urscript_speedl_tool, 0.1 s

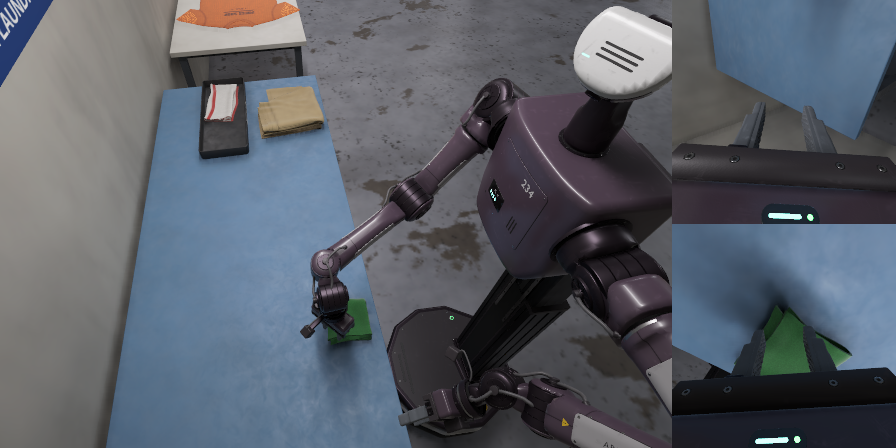R -8 1036 410, 1 100 0, -77 1 64, 42. L 158 878 156, -70 71 -13, 69 71 13, 40. Base. Camera 1105, 0 80 60, 100 0 0

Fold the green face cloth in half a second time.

speedl(in_tool([-0.021, 0.006, 0.000, 0.00, 0.00, 0.44]), a=5) # right
rq_move(159) # right
speedl(in_tool([0.000, 0.000, 0.000, 0.00, 0.00, 0.00]), a=5) # left
rq_move(162) # left
set_base([0.000, 0.000, 0.00])
